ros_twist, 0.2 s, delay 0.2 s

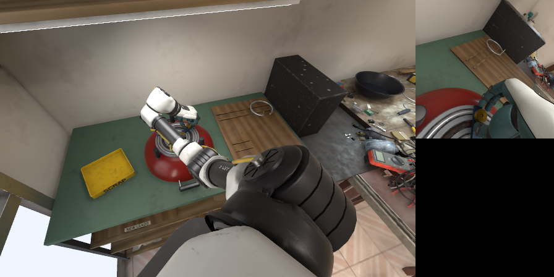R 471 -449 132, 0 0 -100, -39 -92 0, 28, tips 15 25 125, 24 68 125, 6 68 125, -10 40 66, -21 39 59. Base. Head -51 51. Camera 41 -63 732, 40 -49 -78, -78 -63 0

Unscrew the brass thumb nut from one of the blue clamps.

twist: {linear: {x: -0.002, y: 0.001, z: 0.000}, angular: {x: 0.00, y: 0.00, z: 0.00}}
gripper: {position: 0.025}
thumb: {thumb_x: 0.000, thumb_y: 0.013, thumb_z: 0.001}
index: {index_x: 0.000, index_y: -0.013, index_z: 0.000}
middle: {middle_x: 0.000, middle_y: -0.007, middle_z: 0.003}
ring: {ring_x: 0.000, ring_y: 0.000, ring_z: 0.000}
little: {little_x: 0.000, little_y: 0.000, little_z: 0.000}
cmd_vel: {linear: {x: 0.000, y: 0.000}, angular: {z: 0.00}}
head: {pan: 0.00, tilt: 0.00}
